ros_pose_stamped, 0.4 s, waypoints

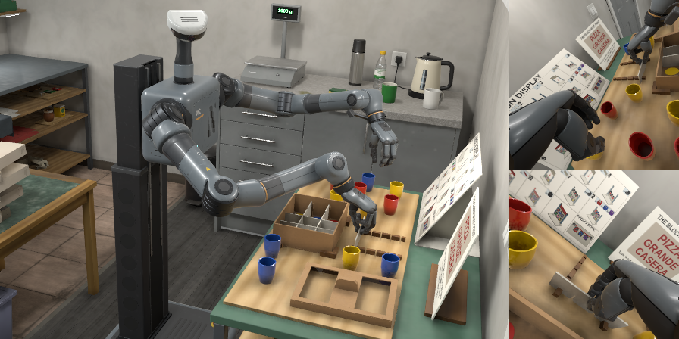R 678 -92 58, 0 0 -100, 100 -1 0, 0, tips 16 40 123, 24 53 125, 6 53 124, -13 40 63. L 684 237 161, -2 -4 -100, -78 62 -1, 23, tips 18 -26 123, 25 -65 124, 6 -66 124, -13 -40 66. Base. Camera 824 -1721 878, -27 89 -37, 95 31 5
right_pose: {position: {x: 0.6777, y: -0.0917, z: 0.0584}, orientation: {x: 0.712, y: 0.702, z: 0.001, w: 0.000}}
right_gripper: {position: 0.0000}
right_thumb: {thumb_x: 0.0161, thumb_y: 0.0398, thumb_z: 0.1229}
right_index: {index_x: 0.0240, index_y: 0.0526, index_z: 0.1249}
right_middle: {middle_x: 0.0056, middle_y: 0.0529, middle_z: 0.1238}
right_ring: {ring_x: -0.0132, ring_y: 0.0403, ring_z: 0.0633}
left_pose: {position: {x: 0.6842, y: 0.2366, z: 0.1614}, orientation: {x: 0.436, y: -0.900, z: 0.014, w: 0.016}}
left_gripper: {position: 0.0226}
left_thumb: {thumb_x: 0.0176, thumb_y: -0.0261, thumb_z: 0.1227}
left_index: {index_x: 0.0251, index_y: -0.0648, index_z: 0.1240}
left_middle: {middle_x: 0.0056, middle_y: -0.0656, middle_z: 0.1239}
left_ring: {ring_x: -0.0131, ring_y: -0.0404, ring_z: 0.0658}
base: {forward: 0.0000, left: 0.0000, turn_left: 0.000}

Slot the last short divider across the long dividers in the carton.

right_pose: {position: {x: 0.6756, y: -0.0912, z: 0.0986}, orientation: {x: 0.712, y: 0.702, z: 0.000, w: 0.000}}
right_gripper: {position: 0.0005}
right_thumb: {thumb_x: 0.0223, thumb_y: 0.0733, thumb_z: 0.1051}
right_index: {index_x: 0.0220, index_y: 0.0316, index_z: 0.1154}
right_middle: {middle_x: 0.0056, middle_y: 0.0369, middle_z: 0.1150}
right_ring: {ring_x: -0.0132, ring_y: 0.0403, ring_z: 0.0589}
left_pose: {position: {x: 0.7248, y: 0.2508, z: 0.1385}, orientation: {x: 0.438, y: -0.899, z: 0.015, w: 0.013}}
left_gripper: {position: 0.0209}
left_thumb: {thumb_x: 0.0165, thumb_y: -0.0260, thumb_z: 0.1240}
left_index: {index_x: 0.0251, index_y: -0.0670, index_z: 0.1252}
left_middle: {middle_x: 0.0056, middle_y: -0.0671, middle_z: 0.1248}
left_ring: {ring_x: -0.0131, ring_y: -0.0398, ring_z: 0.0670}
